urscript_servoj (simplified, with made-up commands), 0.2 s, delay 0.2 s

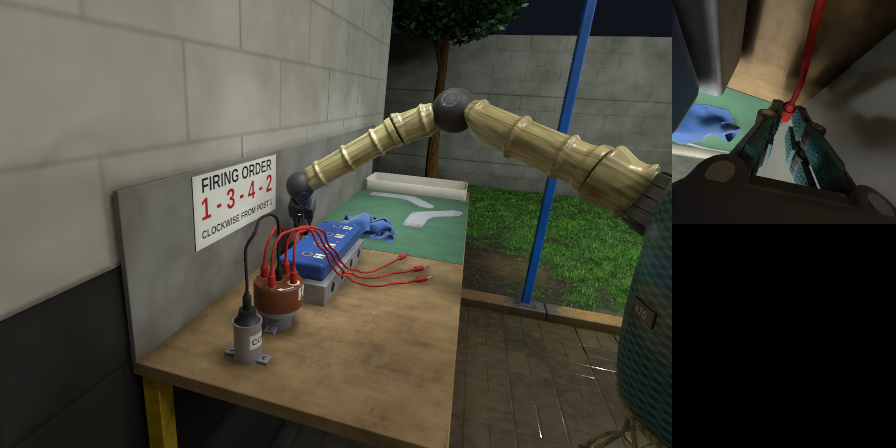R joints 116 36 20 66 -87 -60 -65, 904 -686 67, 9 -63 -77, 100 5 7, 15. Torso joints 586. Camera 597 643 520, 14 -94 -31, -99 -16 5
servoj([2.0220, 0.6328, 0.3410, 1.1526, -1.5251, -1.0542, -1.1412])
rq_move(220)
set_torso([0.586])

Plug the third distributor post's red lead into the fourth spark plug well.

servoj([2.1299, 0.6895, 0.3495, 1.2419, -1.5038, -1.0386, -0.7861])
rq_move(255)
